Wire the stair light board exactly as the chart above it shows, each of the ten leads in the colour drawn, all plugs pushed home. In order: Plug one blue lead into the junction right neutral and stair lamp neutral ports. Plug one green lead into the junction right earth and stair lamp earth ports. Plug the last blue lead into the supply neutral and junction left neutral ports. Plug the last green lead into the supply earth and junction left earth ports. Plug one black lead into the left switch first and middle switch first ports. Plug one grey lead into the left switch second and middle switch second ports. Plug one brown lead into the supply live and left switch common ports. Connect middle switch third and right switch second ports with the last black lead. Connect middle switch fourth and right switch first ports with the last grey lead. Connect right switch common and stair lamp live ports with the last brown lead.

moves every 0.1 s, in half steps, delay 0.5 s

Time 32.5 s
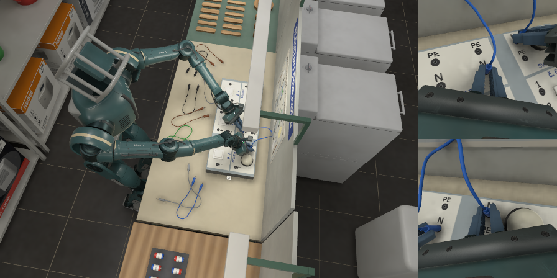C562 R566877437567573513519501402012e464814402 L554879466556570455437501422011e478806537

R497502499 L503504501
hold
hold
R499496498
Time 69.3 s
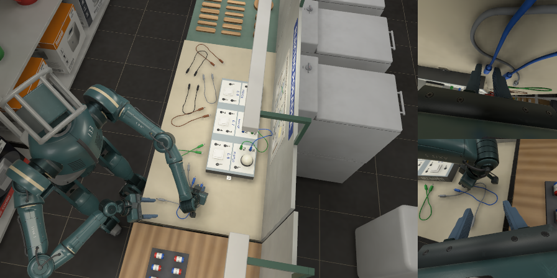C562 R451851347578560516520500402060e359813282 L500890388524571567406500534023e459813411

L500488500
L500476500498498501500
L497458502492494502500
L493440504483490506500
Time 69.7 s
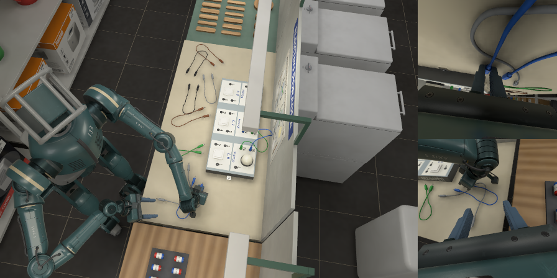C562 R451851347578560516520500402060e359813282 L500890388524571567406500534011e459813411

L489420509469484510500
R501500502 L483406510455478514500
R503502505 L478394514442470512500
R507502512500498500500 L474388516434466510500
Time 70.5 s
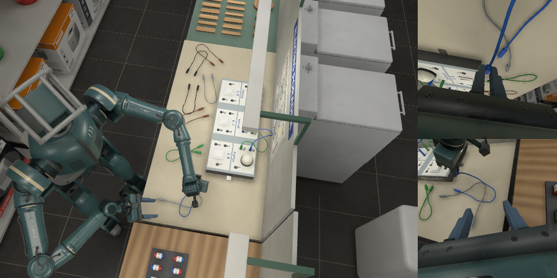C562 R452851348578561516520500402060e359813282 L495862391506593536401501513011e471793437

R541514567499490498500e565510537 L476380515441462492500
R545514573499490498500 L478384514446464488500
R543514570500490500500 L481396511454466486500
R539512563500490500500 L486408511464470487500e463490555
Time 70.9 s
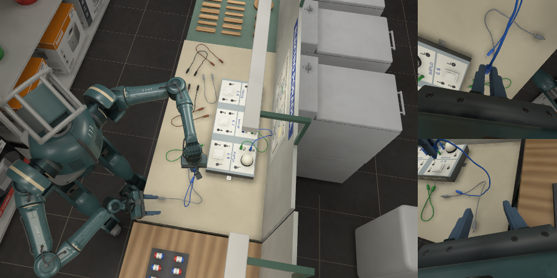C562 R455852354577561519523500403060e366815285 L491841394502600492401501489011e470785471

R532510553500492500500 L488422507474474488500
R526508543500494500500 L490432504480478491500
R522506536502494499500 L493438504483480492500
R521506534e525500525 L495440503486482492500
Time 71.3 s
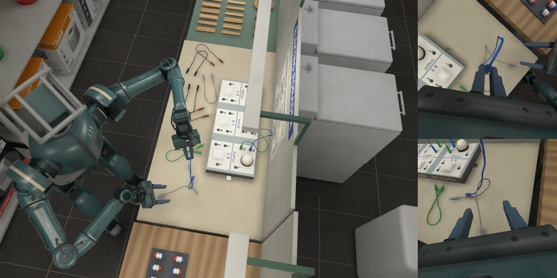C562 R466856371576560525531500405060e380818294 L486814397521586454409500459011e460784492

R519506531500496500500 L495448503489484493500
R516504526 L495456503491486494500
R510504517500498500500 L497470502494490494500
R507502512500498500500 L498480501495494496500
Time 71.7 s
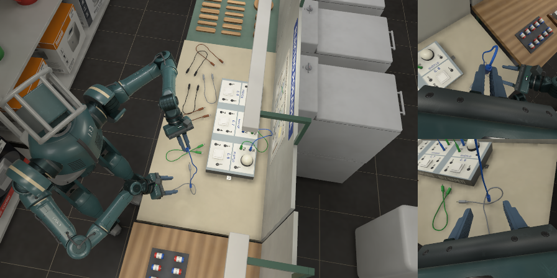C562 R471857379575560528535500406060e387820302 L484801398534578447416500446011e456782498

R505502504500498500500 L498490501
hold
L500500500
hold
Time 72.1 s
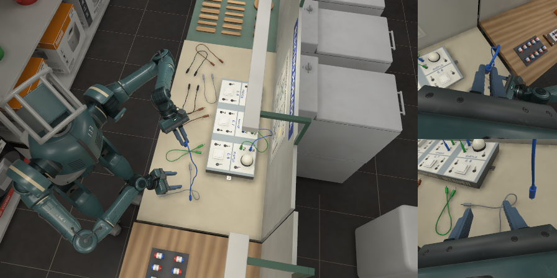C562 R474858385574560530537500407060e391820306 L483791399543572446422500437011e455780498

hold
hold
hold
hold
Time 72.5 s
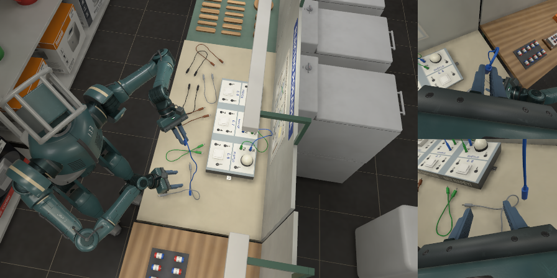C562 R475859385574560531538500408060e392820307 L483790399545571446423500436011e455780498

hold
hold
hold
hold
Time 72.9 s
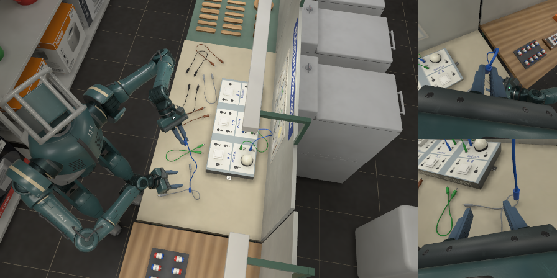C562 R475859385574560531538500408060e392820307 L483790399545571446423500436011e455780498

hold
hold
hold
hold
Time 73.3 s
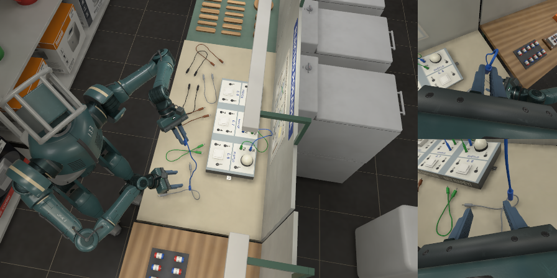C562 R475859385574560531538500408060e392820307 L483790399545571446423500436011e455780498

hold
hold
hold
hold
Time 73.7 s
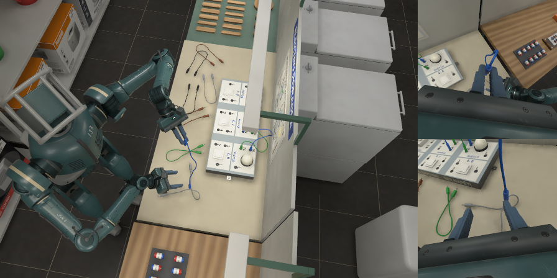C562 R475859385574560531538500408060e392820307 L483790399545571446423500436011e455780498

hold
hold
hold
hold
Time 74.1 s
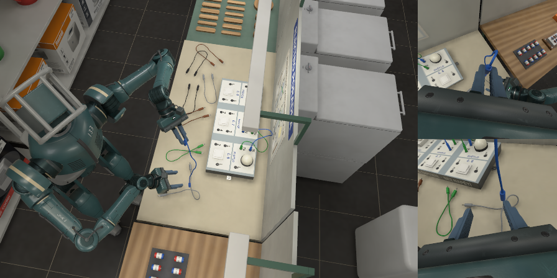C562 R475859385574560531538500408060e392820307 L483790399545571446423500436011e455780498

hold
hold
hold
hold
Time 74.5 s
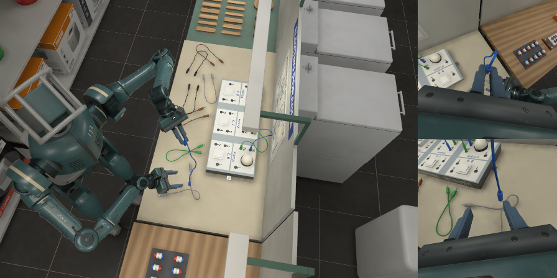C562 R475859385574560531538500408060e392820307 L483790399545571446423500436011e455780498

hold
hold
hold
hold
